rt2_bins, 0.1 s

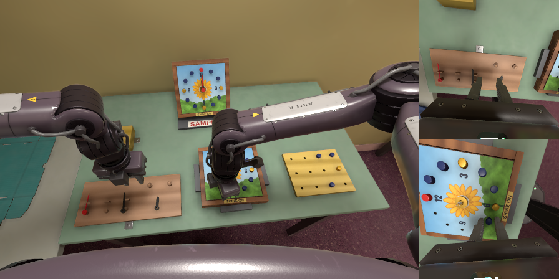R 352 -39 44, 0 0 -100, -95 -31 0, 24. L 353 217 111, 0 -1 -100, 10 -99 1, 32. Base. Head 0 56. Camera 127 1 659, 56 0 -83, 0 -100 0

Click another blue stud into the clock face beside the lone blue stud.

0 128 127 133 128 128 128 200 128 128 128 128 128 128 181 128 128 128 128 128
